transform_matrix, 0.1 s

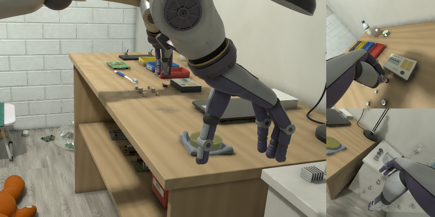R 590 -451 122, 0 0 -100, 100 6 0, 98, tips 16 -6 137, 28 108 138, 6 108 138, -17 109 134. L 745 334 61, 9 -4 -99, -44 -90 -1, 1, tips 17 -44 136, 23 -59 137, 5 -63 137, -12 -58 134. Camera 291 -954 368, 31 90 -31, 95 -31 6
right matrix: -0.062 0.998 0.004 0.590 0.998 0.062 0.002 -0.451 0.002 0.004 -1.000 0.122; gripper: 0.098; thumb: 0.016 -0.006 0.137; index: 0.028 0.108 0.138; middle: 0.006 0.108 0.138; ring: -0.017 0.109 0.134
left matrix: 0.893 -0.441 0.094 0.745 -0.439 -0.898 -0.038 0.334 0.101 -0.007 -0.995 0.061; gripper: 0.001; thumb: 0.017 -0.044 0.136; index: 0.023 -0.059 0.137; middle: 0.005 -0.063 0.137; ring: -0.012 -0.058 0.134

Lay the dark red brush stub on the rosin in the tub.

right index: 0.027 0.108 0.138; middle: 0.005 0.109 0.138
left matrix: 0.885 -0.456 0.093 0.745 -0.455 -0.890 -0.040 0.327 0.101 -0.007 -0.995 0.061; gripper: 0.000; thumb: 0.017 -0.047 0.135; index: 0.023 -0.058 0.136; middle: 0.005 -0.062 0.137; ring: -0.012 -0.057 0.134
